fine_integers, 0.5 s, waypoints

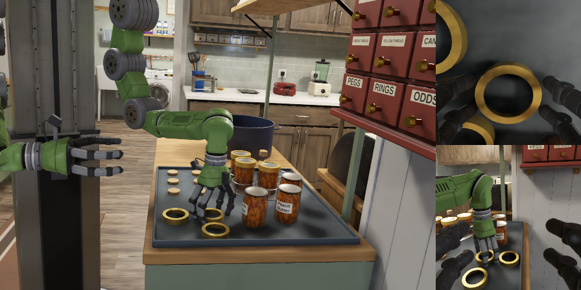R 444 34 230, 32 95 0, 95 -32 0, 81, tips 18 -49 147, 18 48 146, -18 48 146, -18 -49 147. L 442 308 25, 0 0 -100, -19 98 0, 72, tips 18 44 146, 18 -44 146, -18 -44 147, -18 44 146. Base. Camera 1211 -228 485, -79 55 -27, 56 83 7
44410,3445,23006,-14426,-10404,-14419,8092,1826,-4864,14656,1842,4828,14640,-1842,4833,14624,-1842,-4867,14668,44186,30825,2531,-3039,31267,34,7159,1836,4388,14626,1842,-4372,14616,-1842,-4372,14659,-1842,4385,14642,0,0,0

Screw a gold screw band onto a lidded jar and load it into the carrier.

44406,3460,23003,-14422,-10400,-14425,8115,1826,-4897,14661,1842,4857,14640,-1842,4803,14603,-1842,-4821,14670,44183,30834,2533,-3035,31288,22,4752,1836,3499,14629,1842,-3525,14618,-1842,-3276,14618,-1842,3048,14600,10,-5,-2
